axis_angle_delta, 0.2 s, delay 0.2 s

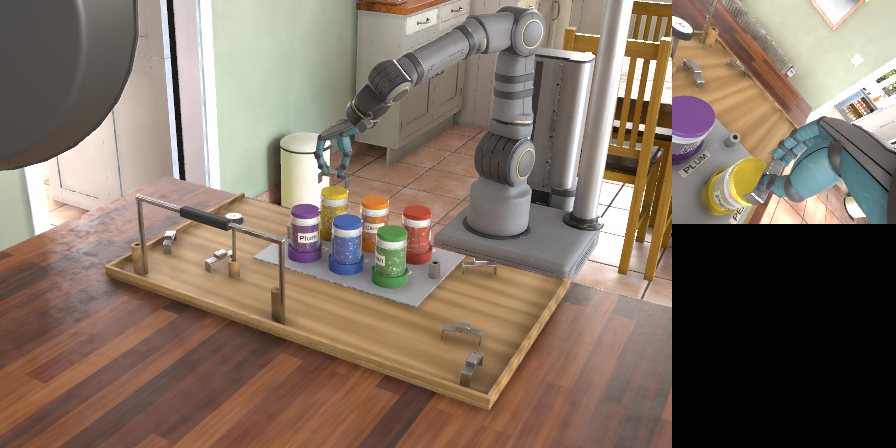R 340 -254 157, 0 0 -100, 3 -100 0, 18, tips 13 24 104, 20 55 105, 6 55 105. Base. Camera 1581 474 705, -78 -46 -42, -51 86 2

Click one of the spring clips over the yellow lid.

position: 0.2 0.4 -0.5; rotation: -0.05 -0.19 -0.98 2.4; gripper: 0.4; thumb: 0.1 1.5 -0.5; index: -0.1 -0.7 -0.2; middle: -0.1 -0.7 -0.3
base: 0.0 0.0 0.0
